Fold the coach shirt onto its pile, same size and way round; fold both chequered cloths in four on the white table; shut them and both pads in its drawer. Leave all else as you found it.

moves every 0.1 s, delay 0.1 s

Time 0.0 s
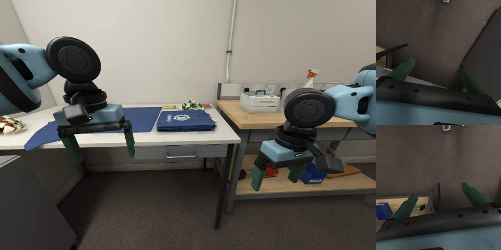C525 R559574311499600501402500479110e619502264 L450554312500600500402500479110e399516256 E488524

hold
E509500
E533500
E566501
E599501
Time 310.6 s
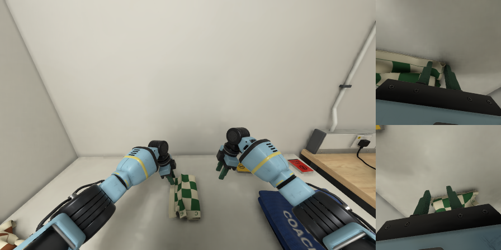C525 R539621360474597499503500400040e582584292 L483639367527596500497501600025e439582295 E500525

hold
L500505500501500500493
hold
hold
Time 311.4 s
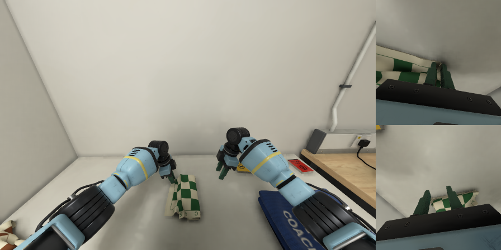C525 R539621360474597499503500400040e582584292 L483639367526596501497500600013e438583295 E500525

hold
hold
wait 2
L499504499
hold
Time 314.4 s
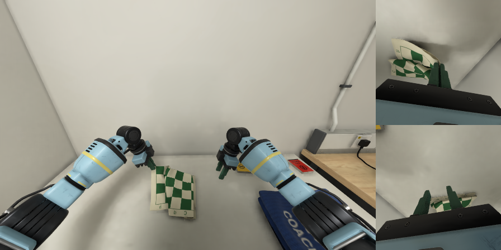C525 R539621360474597499503499400040e582584292 L459614365532594515496485599002e409584289 E500525

L478489499503501498500
L476492499503500498500
L476493499502500497500
L476494499502501497500
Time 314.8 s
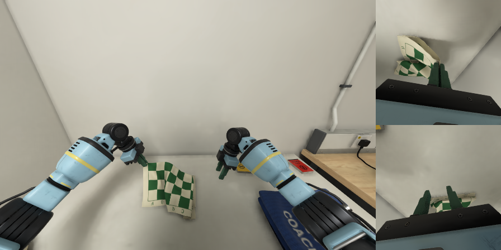C525 R539621360474597499503499400040e582584292 L450608365535592519497481598002e402583286 E500525

L476494499503501498500
L476494499503501498500
L475494499503500498500
L478495500502500498500
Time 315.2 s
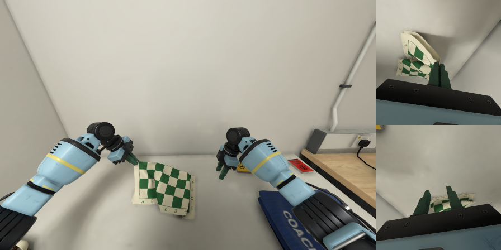C525 R539621360474597499503499400040e582584292 L439606364538590522497477597002e396583283 E500525

L482495500502500498500
L486496500
L490498499501501499500
hold
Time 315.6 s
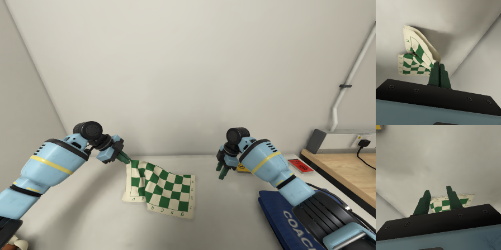C525 R539621360474597499503499400040e582584292 L431604364541588525496475597002e391582280 E500525

L498500500
hold
hold
hold
R497500501500500500497
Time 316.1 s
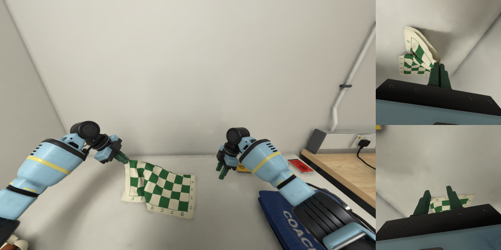C525 R539621360474597499503499400040e582584292 L430603364541588524497475597002e391582280 E500525

R493501502
R488502504
R485503505500500500496
R482503506
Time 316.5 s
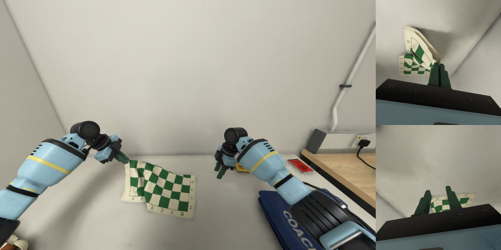C525 R535621361474597499503499400033e578583293 L430603364541588524497475597002e391582280 E500525

R479504507
R478504507
R478504507501500500495
R478503508
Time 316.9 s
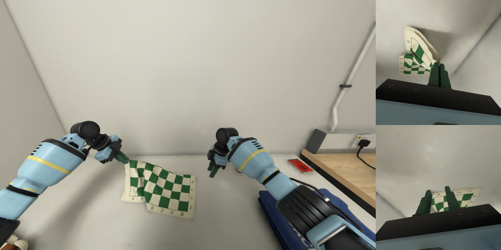C525 R528623364474597498503499400033e572582295 L430603364541588524497475597002e391582280 E500525

R478504507
R478503507
R478505507
R479509505
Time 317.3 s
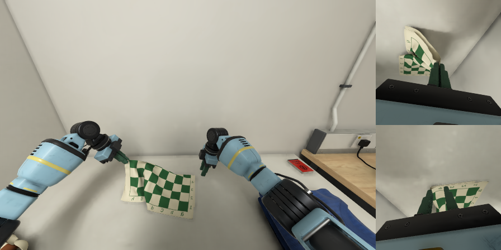C525 R517625367474597499503500400028e558576297 L430603364541588524497475597002e391582280 E500525

R481513503500500500497
R485513502
R487510501
R490508501
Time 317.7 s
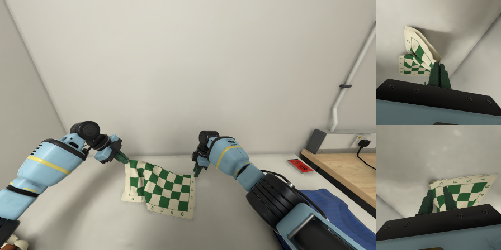C525 R510629368474597498504499400025e551573297 L430603364541588524497475597002e391582280 E500525

R493506501
R497503500
hold
L501500500
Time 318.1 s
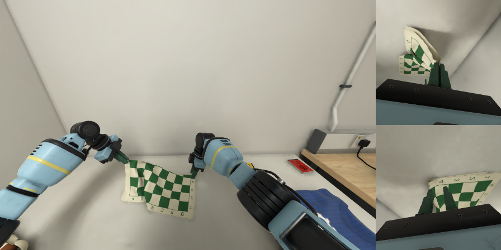C525 R507632368474597499504500400025e546571296 L430603364541588524497474597002e391582280 E500525

hold
R500499501 L500499500
R499498501e507506501 L500498500
R499498500e515516503
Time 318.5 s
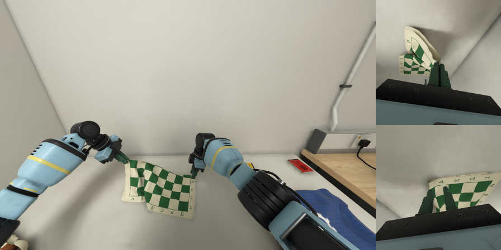C525 R507632368474597499503500400025e545571296 L430603364541588524497475597002e391582280 E500525

R501501499500500500500e517524505 Le495506503
R500498500e514521505 L500498501501500500500e495506504
R500500500e511519505 Le497509504
R500500500e508515504 L500500500e498509504
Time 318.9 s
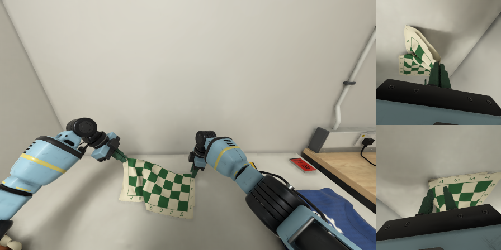C525 R507627366474597499503500400025e551574295 L430599361541588525497474597002e389580278 E500525

R500501500e505511503 L500500500e499507503
hold
hold
hold
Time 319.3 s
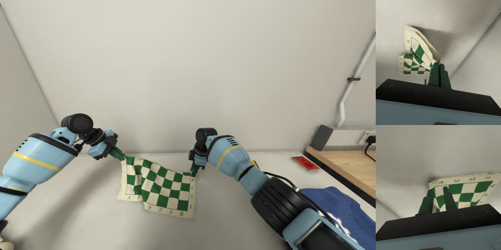C525 R507623364474597499503500400025e554575295 L430594359541588525497474597002e389579277 E500525

hold
hold
hold
R500501500500500500504
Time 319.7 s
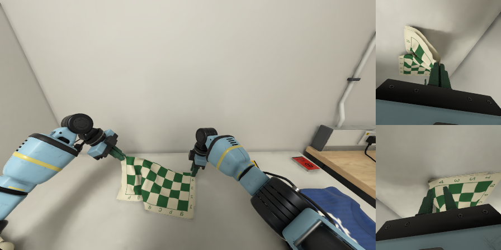C525 R507623364474597499503500400025e554575295 L430594359541588525497474597002e389579277 E500525

R501503501500500500508
R502505503
R503506504500500500503
R503507503
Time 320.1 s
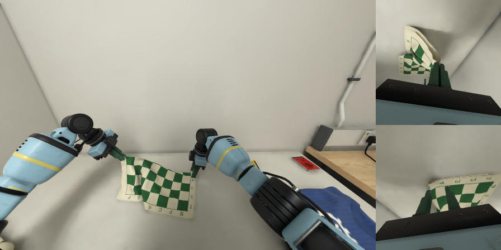C525 R508624364474597499503500400036e553574295 L430594359541588525497474597002e389579277 E500525

R502509502
R501509501
R500508500
R500507500500501500500
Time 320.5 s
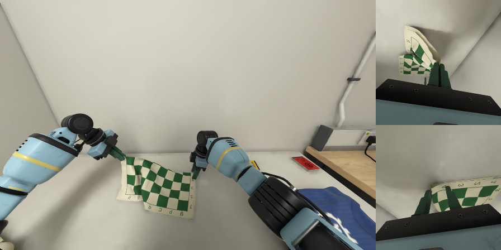C525 R508628365474597499504500400036e552575294 L430594359541588525497474597002e389579277 E500525

R500505500
hold
R500501500
hold
hold
